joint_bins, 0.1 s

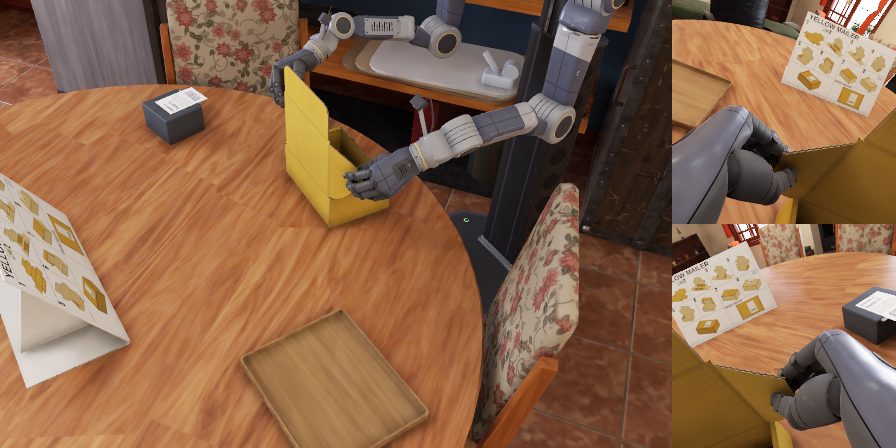R joints 0 14 7 87 31 -43 32, 613 -150 175, 43 71 -55, 86 -52 1, 0, tips 15 39 123, 20 52 124, 4 53 125, -12 56 121, -27 50 109. L joints 12 15 -3 86 36 -44 30, 615 173 176, 43 -72 -55, -86 -51 0, 0, tips 15 -40 123, 20 -52 125, 4 -54 125, -12 -56 121, -28 -50 110. Torso joints 660. Base. Camera 1171 1096 1038, -36 -64 -68, -88 48 2

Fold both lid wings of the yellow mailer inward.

117 121 127 136 97 134 162 0 128 128 128 128 128 128 128 128 128 128 128 128 128 128 128 118 120 127 137 100 135 158 1 128 128 128 128 128 128 128 128 128 128 128 128 128 128 128 128 128 128 128
